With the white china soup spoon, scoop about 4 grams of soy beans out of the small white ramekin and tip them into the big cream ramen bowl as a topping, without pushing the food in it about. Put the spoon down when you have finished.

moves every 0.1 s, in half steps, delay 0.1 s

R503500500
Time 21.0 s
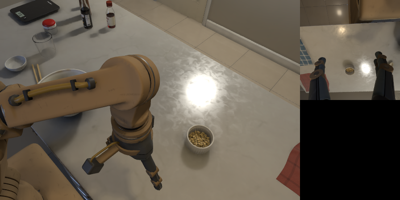C551 R492609299501600500429500570106t500437622i510562623m490562623e442569291

R502510517504502502500t500506500i500494500m500494500
R503522544510504502500t500512500i500489500m500489500
R505532569517508500500i500489500m500489500
R505538586521512502500t500510499i500490499m500490499
R502538595525516503500t500507499i500490499m500490499
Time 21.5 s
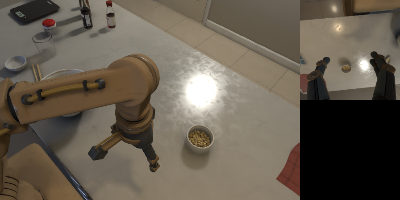C551 R493615313500599511433492574088t500449622i510550624m490550624e443569294

R499534598527518505500t500506500i500489500m500489500
R496530598528522506500t500505500i500488500m500488500
R495530599530526508500t500506500i500487500m500487500
R493526600531528512500t500507500i500488500m500488500
R493522600531532515500t500508500i500488500m500488500
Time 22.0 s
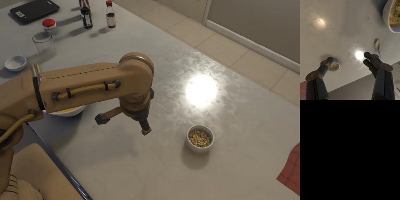C551 R491623338498594533449471581065t500456622i510535623m490535623e444570298

R492520599529536516500t500509500i500490500m500490500
R489520599529538519500t500509500i500495500m500495500
R489516596529540522500t500509500i500496500m500496500
R491514589529542525500t500511500
R492514582525542526500t500504499i500495499m500495499
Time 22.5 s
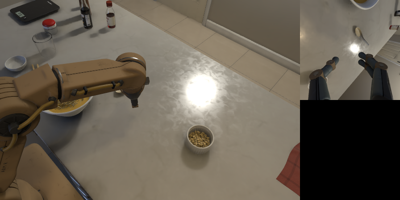C551 R488629369498581558491442581040t500470622i510524623m490524623e446573305

R494514575523542527500t500516496i500486497m500486497
R495514571522542529500t500503500i500499500m500499500
R497514566519542529500t500510498i500495499m500495499
R497516561519542529500t500496502i500507502m500507502
R499516557519544529500i500505501m500505501
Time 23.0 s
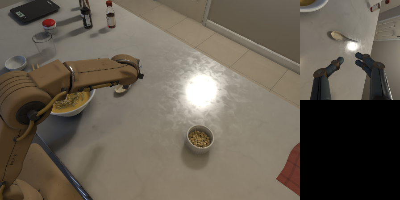C551 R486633387503571571533433566024t500480621i510518622m490518622e447576311

R499518551516544529500
R499520548515542530500
R500522544513542531500
R502524540513542531500
R500526535512544530500
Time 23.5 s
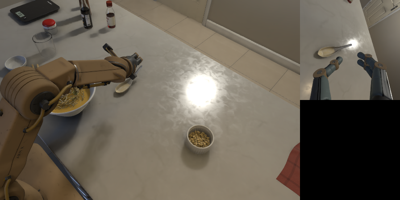C551 R485638400514563576573441535033t500476622i510523623m490523623e447580318

R501526533512544530500
R498528530512544530500
R498532524511544529500
R498534521509544527500
R495534518509544527500
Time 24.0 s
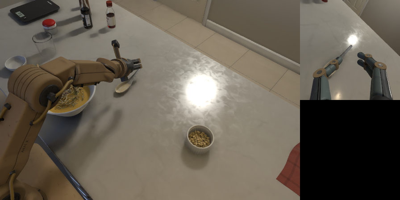C551 R485647408528561574593464494033t500476622i510523623m490523623e445586326

R494536514509544527500
R493538510509544527500
R491538508509542527500
R490538504508540523500
R489534500507534519500
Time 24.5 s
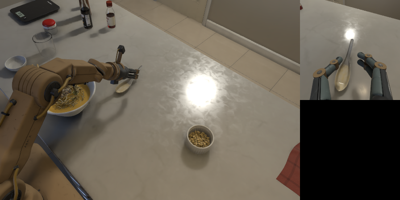C551 R483658412541565564588490454033t500476622i510523623m490523623e442592333

R490526498505528514500
R494518497503518509500
R499508499501508504500
R501500499
hold
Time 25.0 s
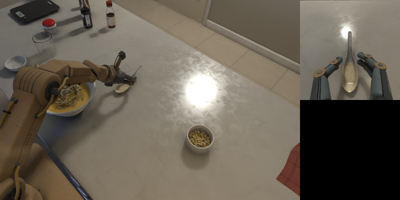C551 R481663412546567559578500438033t500476622i510523623m490523623e440596336

hold
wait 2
R503500497
hold
hold
R503498500
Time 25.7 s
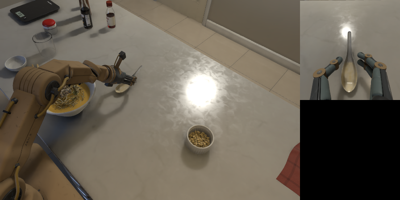C551 R481663411546567559578500438033t500476622i510523623m490523623e440596336

R511500509499500501500
R517506517497502503500
R521510522496504501500
R519512523
R515514519499502501500
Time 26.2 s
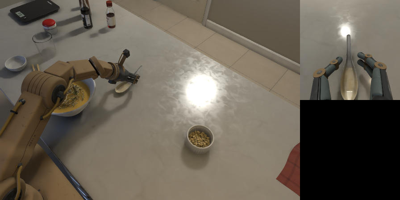C551 R485665416546569556577499437033t500476622i510523623m490523623e441603339

R512514513
R510514510
R507512504
R504506502501500501500
hold
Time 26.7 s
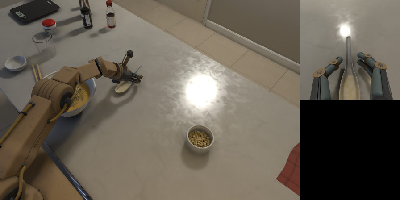C551 R487668419546569555577500436033t500476622i510523623m490523623e443610341

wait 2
Rt500505500i500495500m500495500
hold
Rt500505500i500495500m500495500
Rt500505500i500495500m500495500
Rt500505500i500495500m500495500
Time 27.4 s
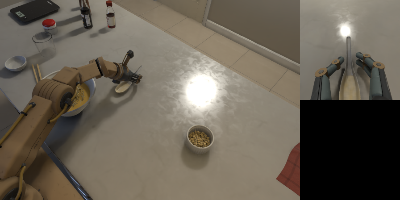C551 R487668419546569555577500436025t500480622i510519623m490519623e443610341

Rt500505500i500495500m500495500
Rt500505500i500495500m500495500
Rt500505500i500495500m500495500
Rt500505500i500495500m500495500
Rt500501500i500499500m500495500
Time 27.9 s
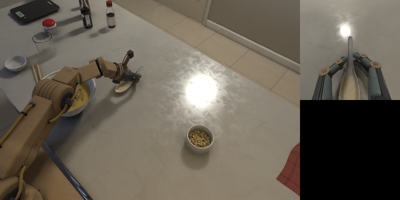C551 R487668419546569555577500436011t500487623i510513624m490512623e443610341

Rt500503499i500498499m500498499
Rt500506497i500495498m500496498
Rm500497498
Rt500507497m500496498
Rt500506498
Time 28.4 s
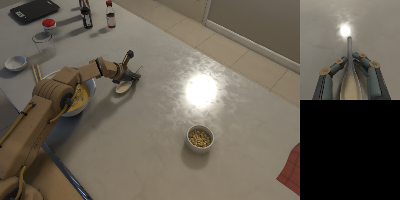C551 R487668419546569555577500436009t500488622i510512623m490511623e443610341

Rm500495498
hold
R503500497502502496500
R503500494507502490500
R500502494513500488500
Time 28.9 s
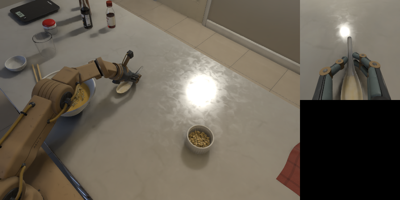C551 R487668418549566557576499435009t500489622i510512623m490511623e442609341

R497504494516500488500
R497506494517500486500
R497506494517500483500
R499504496522500482500
R499504496526500478500
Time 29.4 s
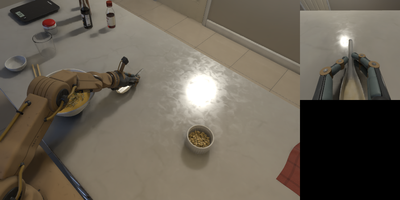C551 R487669417558548566576498435006t500490622i510510623m490511623e441608341

R497506494529500475500
R501500499500500500500
hold
R501500499
hold
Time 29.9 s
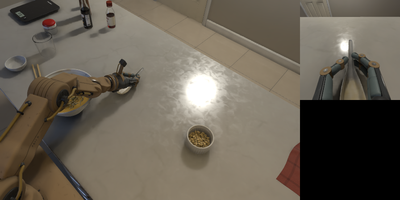C551 R487669417559544567576498435006t500490622i510510623m490511623e440608341

hold
Rt500503499i500498500
Rt500502499i500499500m500496499
Rm500497499
R501500499497500503500t500501500m500499500
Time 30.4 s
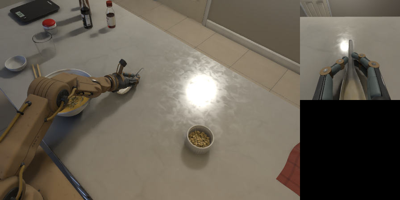C551 R487669417559545567576498435007t500489622i510510623m490511623e440608341

R501500499494500506500t500499500i500501500m500501500
R504496499491500508500i500502500
R506496497488500514500t500498500i500503500m500502500
R504496496485500517500t500497500i500503500m500503500
R503496497484500515500t500494500i500506500m500506500
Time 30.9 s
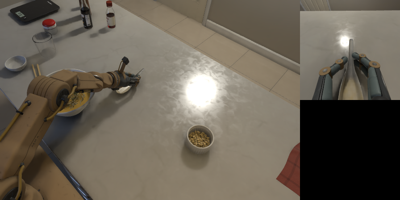C551 R487669417554557562576499435011t500487622i510512623m490513623e441606340

R503496497485500514500t500494500i500506500m500505500
R501496499487500512500
R503496500488500511500
R501500499493498510500
hold
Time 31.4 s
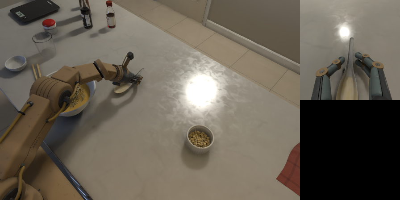C551 R487668417547569556576500436022t500481622i510518623m490518623e443607340

R500500497499500501500
hold
hold
Rt500503500i500497500m500497500
Rt500505500i500495500m500495500
Rt500505500m500495500
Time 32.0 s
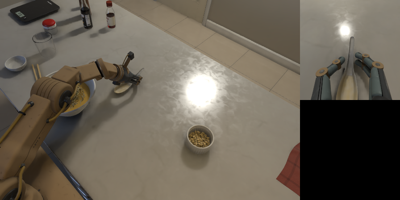C551 R487668417546569555576500436019t500483622i510516623m490516623e443607340

Rt500505500i500495500m500494500
Rt500505500i500495500m500494500
Rt500503500i500495500m500494500
Rt500499500i500500499m500494500
Rt500504498i500497498m500497498
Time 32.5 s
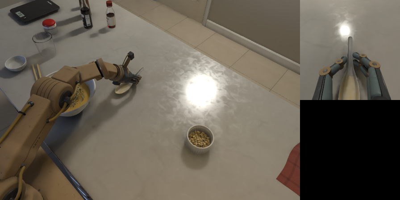C551 R487668417546569555576500436010t500487623i510512624m490510624e443607340

Rt500507497i500496498m500497498
Rm500498498
hold
Rm500496499
Rt500504499i500495499m500495498
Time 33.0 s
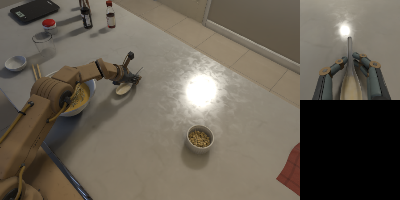C551 R487668417546569555576500436009t500489622i510512623m490511624e443607340

R503498497
R507498485500506500500
R511500468500516500500
R515500455500524500500
R518500447500528500500
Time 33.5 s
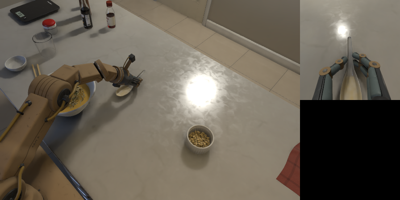C551 R490668411552569550569500428009t500488622i510511623m490510623e443603339

R520500440500530500500
R521500438500530500500
R523500437499532501500
R521500438499532501500
R520500443499530499500
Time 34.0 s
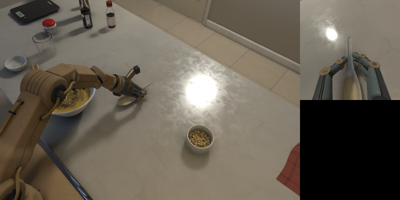C551 R495668396562569536549501413009t500488622i510511623m490510623e442598336

R518500450499526499500
R515502458499522501500
R512502469499516501500
R508500482500510500500
hold
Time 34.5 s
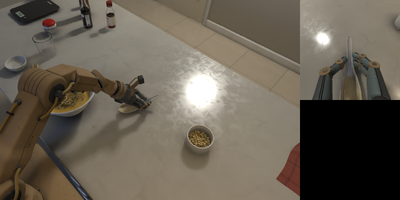C551 R499668385568569523531501405009t500488622i510511623m490510623e443595334

hold
hold
Rt500503499i500498499m500498499
Rt500501500i500499500m500499500
Rt500499500i500501500m500501500
Rt500498500i500502500m500502500
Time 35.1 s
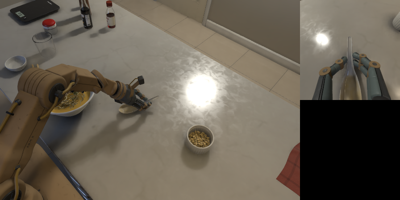C551 R499668384569569522530501405010t500487623i510512624m490511624e443595334

Rt500497500i500503500m500502500
Rt500497500i500503500m500503500
Rt500497500i500503500m500504500
hold
hold
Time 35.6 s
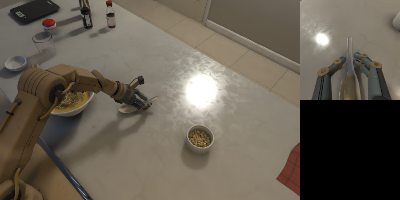C551 R499668384569569522530501405017t500484623i510516624m490515624e443595334

hold
R501498499
R501494499
R503482500501498501500
R506466503506498500500
R513456507514494503500
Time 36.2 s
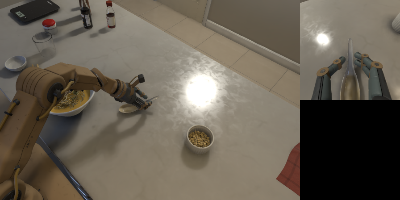C551 R499664385568569524531503405019t500483623i510516624m490516624e443592333

R520456509522488506500
R524462505527484511500
R520468501526482516500
R514474498522482518500
R510480493518484516500
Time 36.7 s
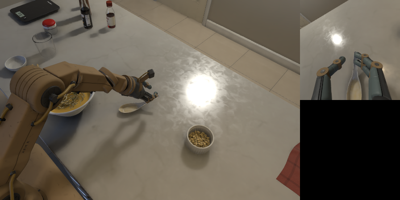C551 R503655387557568546541525412019t500483623i510516624m490516624e446586325

R507482493517486515500
R505486485512486519500
R502488473509484524500e518488469
R502488465508482528500
R500494450503484530500
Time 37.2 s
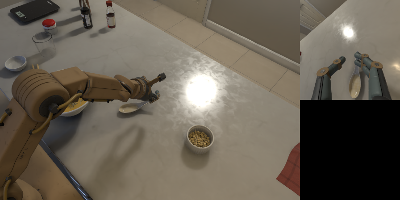C551 R504650382533571563546546424019t500483623i510516624m490516624e452582316

R501492452502486528500
R501496455498490527500
R501500463497494520500
hold
hold
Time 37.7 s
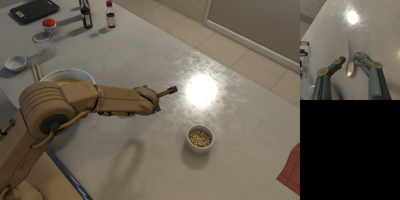C551 R503649372514575565542555428019t500483623i510516624m490516624e456581310

hold
R501500499
hold
R507510499508496503500
R511524500520492506500
R516530502525490506500
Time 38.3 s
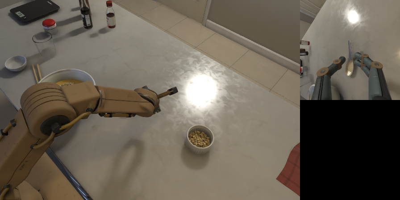C551 R503650372512574566543557430019t500483623i510516624m490516624e457582310

R515532505528488506500
R514532509530488508500
R512532513530490508500
R511530517530490508500
R509526521527490508500
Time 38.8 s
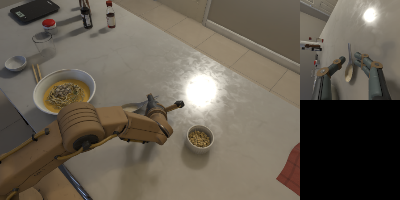C551 R507659374499554584545575452019t500483623i510516624m490516624e468596309

R504522524522492506500
R501518524517494503500
R501514521
R499510520503500500500
R500506517
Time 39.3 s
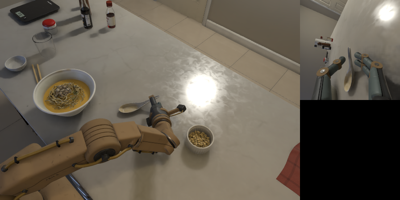C551 R507664382491538592544584469019t500483623i510516624m490516624e473612312

R500506514
R500506511
R500504508
R501502504
hold
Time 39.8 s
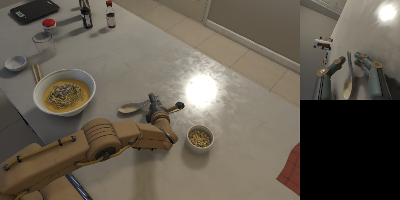C551 R507666385491538592544585470019t500483623i510516624m490516624e473614314

hold
R500500500
R499502501501500501500
hold
hold
hold
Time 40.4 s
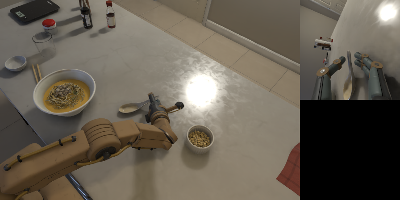C551 R507666386491537592543585470019t500483623i510516624m490516624e473614314

Rt500506500i500494500m500494500
hold
Rt500506500i500494500m500494500
Rt500506499i500494499m500493499
Rt500506499i500494499m500494499
Rt500506500i500494500m500494500
Rt500500499i500495500m500499500
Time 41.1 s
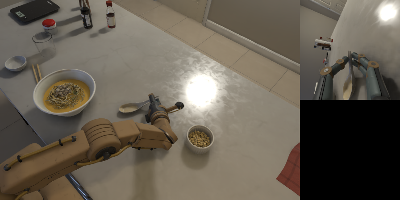C551 R507666386491537592543585470003t500491622i510508623m490508623e473614314

Rt500502499i500499499m500498499
Rt500506496i500497497m500495497
Rt500509496i500497497
hold
Ri500496499
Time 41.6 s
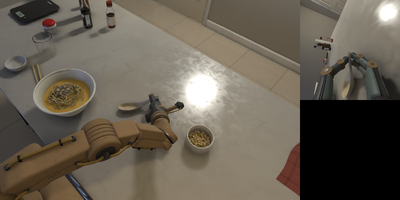C551 R507666386491537592543585470001t500491622i510507622m490507623e473614314

Rm500495498
hold
hold
R501496499t500510495i500492496m500491496
R501490499t500515492i500488494m500487494
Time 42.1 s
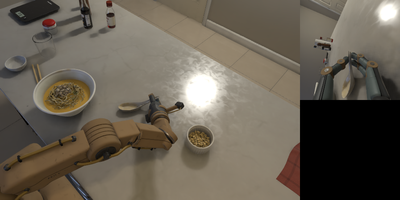C551 R507666386491537592543585470001t500492622i510507623m490507623e473614314

R501478499t500516492
R504462496499500499500i500489495
R515440486497506491500i500490496m500487494
R525426474498512483500
R534428463498514477500
